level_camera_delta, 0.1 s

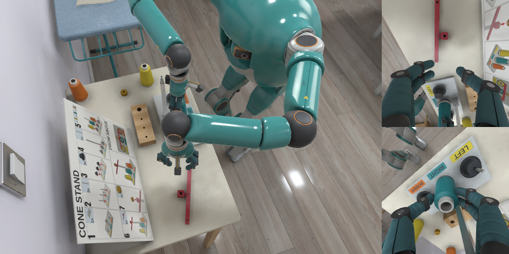R -25 851 583, -1 100 0, -27 -1 -96, 39, tips 0 -28 145, 12 27 146, -12 28 146. L -23 832 342, 1 100 0, -100 1 2, 42, tips 0 30 145, 12 -29 147, -12 -29 147. Base. Camera 964, 2 87 49, 100 -2 0

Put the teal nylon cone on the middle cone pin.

R500503500500500500504t500497500i500503500m500503500 L500500500500500500499t500500500i500500500m500500500 B500500500
